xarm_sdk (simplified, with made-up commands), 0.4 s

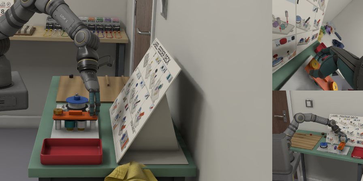R 312 -503 77, 0 0 -100, -17 -99 0, 38, tips 11 14 104, 21 64 105, 5 66 106. Base. Camera -41 -1750 541, 35 89 -29, 94 -35 5
arm.set_servo_cartesian([312.3, -503.4, 77.5, 180.0, 0.1, -9.8])
arm.set_gripper_position(405)
arm.move_thumb(10.8, 14.2, 103.8)
arm.move_index(21.3, 64.0, 104.8)
arm.move_middle(5.1, 66.3, 105.6)
base.move(0.0, 0.0, 0.0)

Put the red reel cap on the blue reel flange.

arm.set_servo_cartesian([313.3, -502.6, 84.9, 180.0, 0.1, -9.7])
arm.set_gripper_position(413)
arm.move_thumb(12.5, 13.9, 104.5)
arm.move_index(20.2, 64.8, 105.0)
arm.move_middle(4.8, 65.0, 105.6)
base.move(-0.1, 0.0, 0.0)
